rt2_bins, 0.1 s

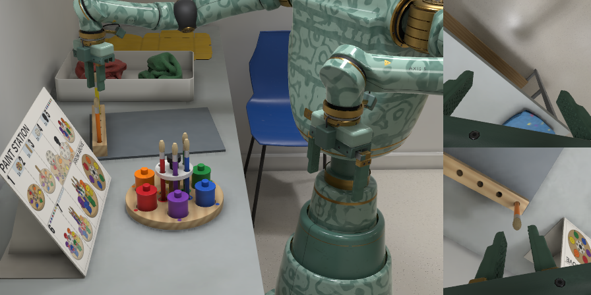R 545 -440 216, 1 1 -100, -35 94 0, 29. L 410 370 272, 1 0 -100, 0 100 0, 110. Base. Camera 1136 1109 843, -49 -75 -45, -84 54 1

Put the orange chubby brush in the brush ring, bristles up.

0 128 128 120 128 128 128 187 128 128 128 128 128 128 0 128 128 128
